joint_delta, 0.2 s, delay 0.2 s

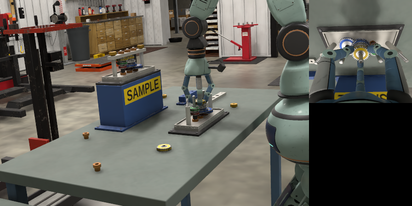R joints 13 7 138 4 27 -51, 291 -67 85, 0 0 -100, 82 57 0, 36, tips 0 -26 146, 23 14 146, -22 13 146. Torso joints 272. Base. Camera 262 1411 438, 12 -96 -23, -99 -11 -8

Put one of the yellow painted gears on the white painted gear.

R496440481490579516523t500488500i510505500m489507500 B500500500
